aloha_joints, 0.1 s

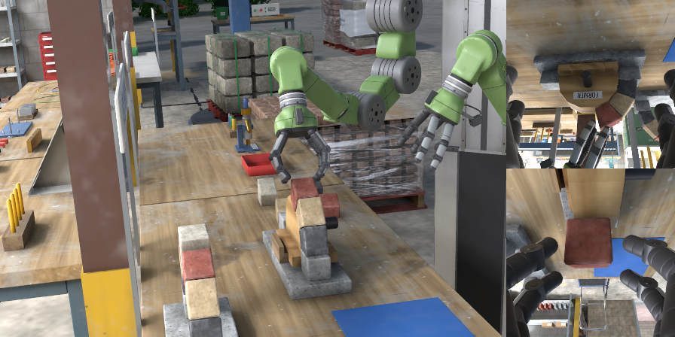R joints 11 -3 55 74 150 138 -6, 574 -205 224, 34 30 -89, -67 74 -1, 58, tips 18 -37 146, 18 37 147, -18 37 147, -18 -37 146. L joints -23 -30 59 109 70 -140 -58, 401 -12 249, 31 -43 -85, 81 59 0, 126, tips 19 74 147, 18 -74 147, -18 -75 147, -18 74 147. Torso joints 810. Base. Camera 1828 535 652, -79 -55 -27, -55 83 -6
[-0.402, -0.522, 1.031, 1.897, 1.229, -2.441, -1.006, 1.00, 0.019, 0.074, 0.147, 0.018, -0.074, 0.147, -0.018, -0.075, 0.147, -0.018, 0.074, 0.147, 0.199, -0.044, 0.962, 1.296, 2.612, 2.414, -0.107, 0.46, 0.018, -0.037, 0.146, 0.018, 0.037, 0.147, -0.018, 0.037, 0.147, -0.018, -0.037, 0.146, 0.810, 0.000, 0.000, 0.000]

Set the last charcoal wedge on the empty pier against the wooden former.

[-0.402, -0.522, 1.031, 1.896, 1.229, -2.441, -1.005, 1.00, 0.019, 0.075, 0.147, 0.018, -0.074, 0.147, -0.018, -0.074, 0.147, -0.018, 0.074, 0.147, 0.239, -0.091, 1.048, 1.337, 2.509, 2.517, -0.045, 0.46, 0.018, -0.037, 0.146, 0.018, 0.037, 0.147, -0.018, 0.037, 0.147, -0.018, -0.037, 0.147, 0.810, 0.000, 0.000, 0.000]
